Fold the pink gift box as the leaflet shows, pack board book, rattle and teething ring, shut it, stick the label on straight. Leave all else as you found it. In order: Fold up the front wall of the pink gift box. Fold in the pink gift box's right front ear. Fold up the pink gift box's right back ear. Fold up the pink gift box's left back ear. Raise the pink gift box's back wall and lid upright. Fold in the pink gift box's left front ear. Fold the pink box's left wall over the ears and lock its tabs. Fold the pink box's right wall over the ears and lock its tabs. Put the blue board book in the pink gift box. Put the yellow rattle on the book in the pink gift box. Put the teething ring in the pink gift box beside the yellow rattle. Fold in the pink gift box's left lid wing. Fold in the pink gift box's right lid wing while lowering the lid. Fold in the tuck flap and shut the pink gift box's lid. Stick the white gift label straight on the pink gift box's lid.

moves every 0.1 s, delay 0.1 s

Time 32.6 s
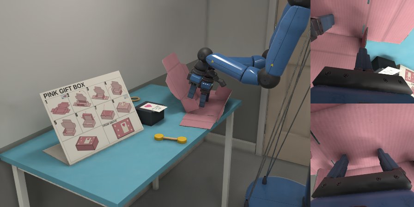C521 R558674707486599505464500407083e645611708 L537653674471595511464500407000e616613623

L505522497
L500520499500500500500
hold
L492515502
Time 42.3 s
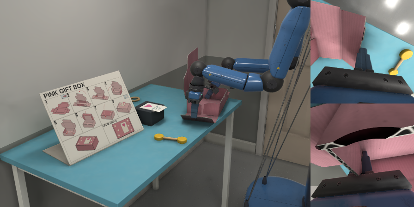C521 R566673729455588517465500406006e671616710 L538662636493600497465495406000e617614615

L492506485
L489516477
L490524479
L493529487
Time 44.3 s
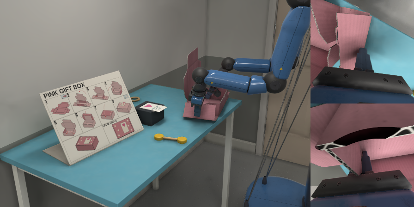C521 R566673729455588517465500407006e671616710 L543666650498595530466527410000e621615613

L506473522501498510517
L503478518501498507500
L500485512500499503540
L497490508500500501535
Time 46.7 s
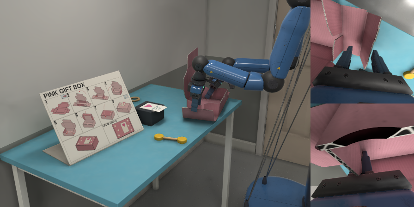C521 R566673729455588517464500407006e671616710 L540657646496598518465516408047e618615615

L485509468492500501500
L486513471491500501471
L489521476490500501500
L492528483490500501500
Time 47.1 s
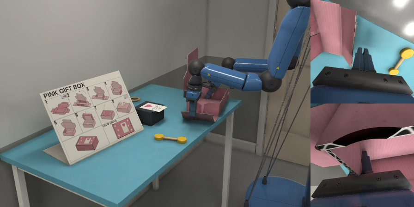C521 R566673729455588517464500407006e671616710 L535661632495600506465504407000e615614614

L496531491494500501500
L500528500
L504514510503500499500
L506496519507500498500
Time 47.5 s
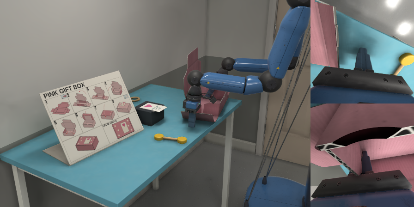C521 R566673729455588517464500407006e671616710 L534673629494600499465497407000e615614614

L507483522510500496500
L507478523514500494500
L506481524515500493500
L506489524515500493500
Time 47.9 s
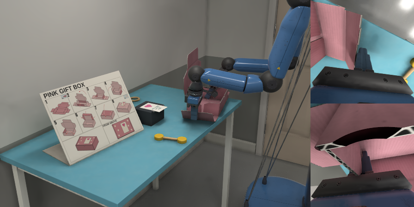C521 R566673729455588517464500407006e671616710 L538665638500598517465516408000e616614613

L505500520516500493500
L504510515516500494500
L502516510516500494500
L500517507515500494500
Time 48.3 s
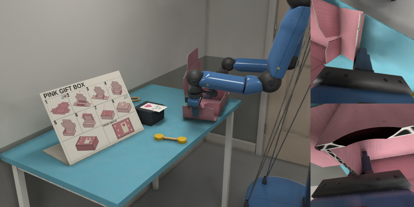C521 R566673729455588517464500407006e671616710 L541666645509591540467541415000e614614612

L499504508513499496500
L500489511512498499525
L501482515514496500500
L503481519515494501540
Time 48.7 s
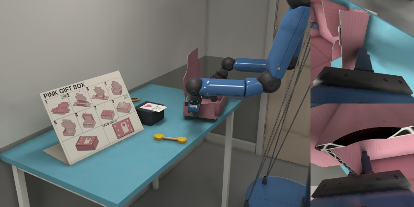C521 R566673729455588517464500407006e671616710 L542665649512580559471559425000e613614611

L504485524513494502540
L506489528510495502539
L507493530506496503500
L508496531501496503512
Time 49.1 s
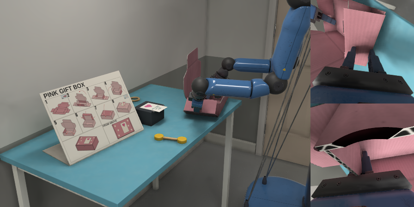C521 R566673729455588517465500407006e671616710 L544658657504569572475571434044e620615610

L508502532495498504500
L508508530490499505500
L507511528487499506503
L506512525486500506504
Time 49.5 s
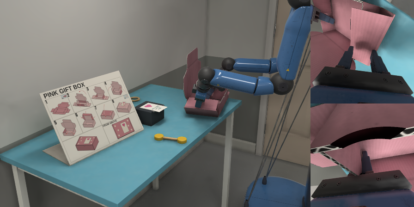C521 R566673729455587517464500407006e671616710 L547655664494579561471557423052e626616611

L505513523486501506500
L504514521488501505500
L502514517494501502500
hold
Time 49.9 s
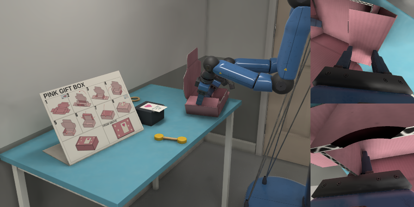C521 R566673729455587518463500407006e671616710 L549655670485590540467534412054e628616613

hold
hold
hold
L499514508499501500484
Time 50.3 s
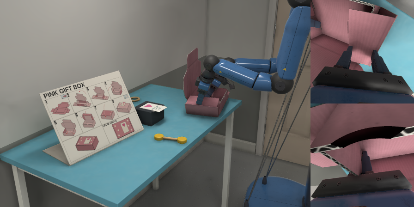C521 R566673729455587518463500407006e671616710 L549655670485591539467533411054e627616614

L498514506495501502500
L497513504493501503500
L497512504492501503500
L497511504490500504500
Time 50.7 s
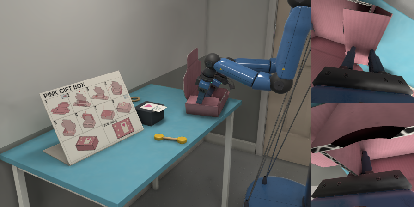C521 R566673729455587518463500407006e671616710 L549655669481594528465520408038e627616614

L497510503488500505510
L496510502487501505500
R503518502500499500500 L496510500488501505522
L496510500493500503500
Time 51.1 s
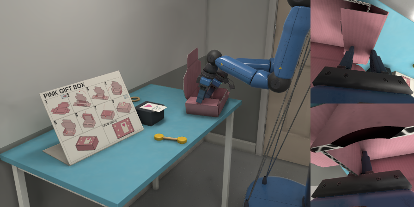C521 R566673729455588518464500407006e671616711 L548655669474596510464500407053e626616617

L495510498497499501512
L494510496
L494510496498500500511
L494509494498500500500
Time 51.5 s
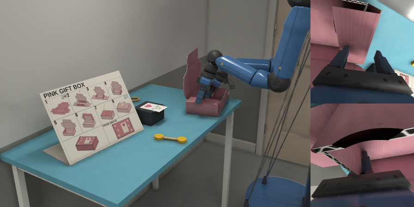C521 R566673729455588517464500407006e671616710 L548655668473596508464497407078e625616617

L495509495
L494509494
L494509493497499501500
hold
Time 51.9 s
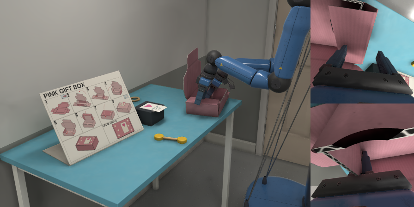C521 R566673729455588517464500407006e671616710 L547655667474596510463499407082e626616617

L495509496
hold
hold
L496510498502499499497
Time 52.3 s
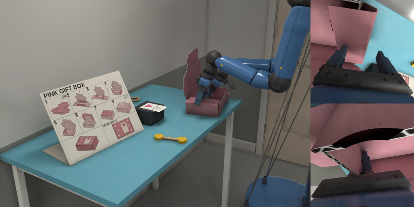C521 R566673729455588517464500407006e671616710 L547655666474596510463500407082e626616616

L496512500507499497495
R503518501 L497512501509499496500
L497511502510499496493
L497511502510499496500
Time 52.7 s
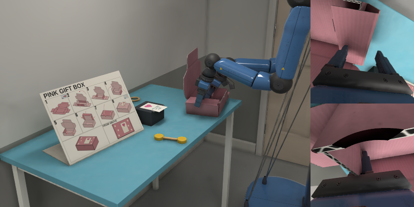C521 R566673729455588517464500407006e671616710 L547657666480595524464516408074e627616615

L497510503509499496490
L499507507505499497500
L500506510501499499490
L501504513500499500500
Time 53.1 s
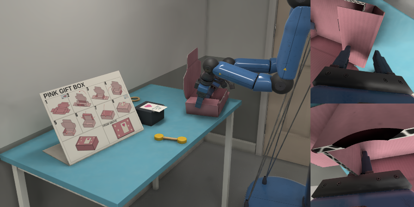C521 R566673729455588517464500407006e671616710 L548658668485592537465531411057e627616613

L501504512
L500503511496499502500
L499501508492500504500
L499500508490500505500
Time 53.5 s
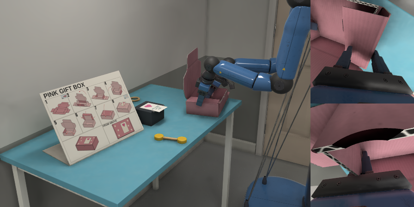C521 R566673729455588517464500407006e671616710 L549658672483592535465527410055e627616614

L499501507490499505495
L498507506488499506500
L498512503486500506488
L498516501489500504500
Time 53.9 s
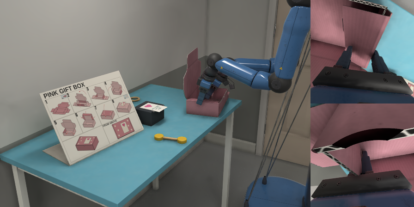C521 R566673729455588517464500407006e671616710 L550659675475595518464509407055e627616616

L497519499494500503485
L495519498499500504500
L493522499502501507497
L489526501505501511500
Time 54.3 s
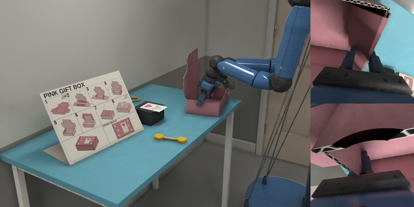C521 R566673729455588517464500407006e670616710 L549662674467594511465499406037e627616617

L486529502507501512490
R495504502500500499500 L494504502499500498490
L497505504497500492490
L494499507501500498490
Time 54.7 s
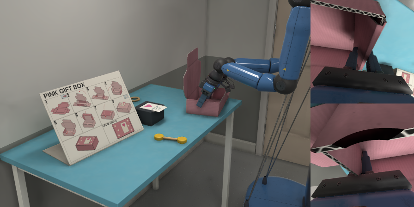C521 R565673729455588517463498407006e670617711 L547662673461591511465496407028e631616614

R501504499 L501500503502500500490
L502497503502500501490
L501499503501500500490
L500501504500500500490
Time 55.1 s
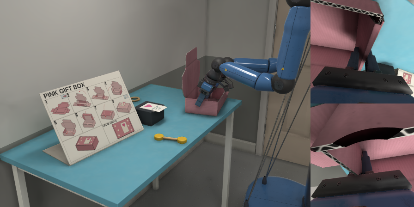C521 R565673730455588517463499407006e670617711 L547662673461591513464498407022e630616614

R500505498 L500501504500500500510
R501507498
R501511497 L499502504500500501513
R502514498 L496507505500500503500
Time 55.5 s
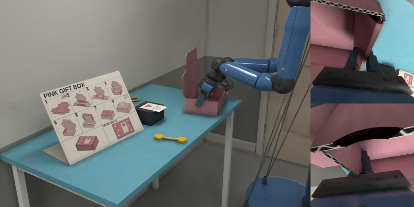C521 R565673730455588518463500407006e670616711 L547662674461591514464499407033e630616614

R503516498500498500500 L493512505502500505500
L492516506504501505500
L492516506504501504478
R502515498 L494512502
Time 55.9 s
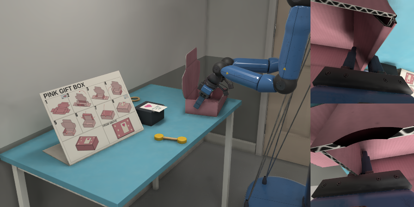C521 R565673730455588518463500407006e669616711 L545666675455587518463500407034e631616613

R502513498 L495508498501500501490
R502511498 L495506496500500500490
R503510499 L496505495500500500476
hold
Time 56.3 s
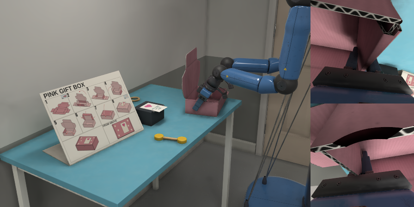C521 R565673730455588518463500407006e670616711 L544668675454586521463503407025e632616612

hold
hold
hold
hold
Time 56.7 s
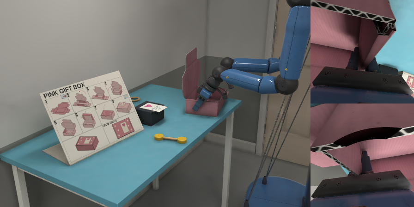C521 R565673730455588517463500407006e670616711 L543668674455586523463505407021e633616612

R502510498
hold
hold
hold
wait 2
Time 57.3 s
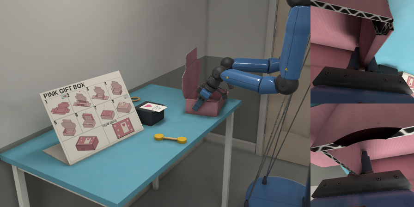C521 R565673730455588517463500407006e670616711 L543668674455586523463505407019e633616612

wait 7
L499505499495499501510
L499505501495499501505
L499506501
L499506500495499501490
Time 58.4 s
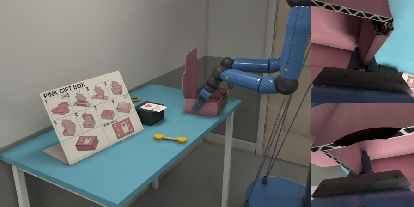C521 R565673730455588517463500407006e670616711 L543668674455586523463505407025e633616612

L499502499497500501479
hold
hold
L499503500497499501490
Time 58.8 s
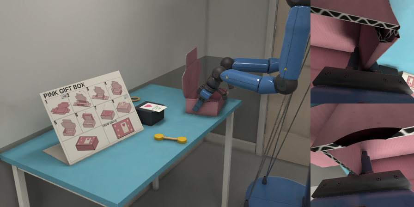C521 R565673730455588517464499407006e670616711 L543669674455587521463503407020e632616612

L499502500497499501491
L498501499497500501491
L498500499496500502491
hold
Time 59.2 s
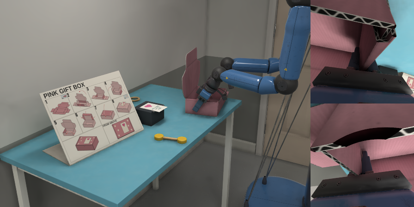C521 R565673730455588517464500407006e670616711 L543670674455587522463504407019e632616612

hold
L498501499
hold
L498501499497500501500
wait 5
